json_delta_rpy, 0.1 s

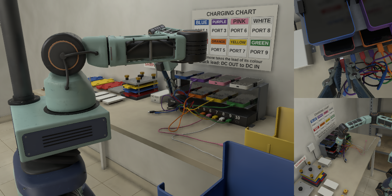R 569 279 105, 33 8 -94, 25 -97 0, 11. Base. Camera -117 -689 417, 47 84 -28, 87 -50 -3

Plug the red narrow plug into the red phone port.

{"arm": {"grip": 0.00}}
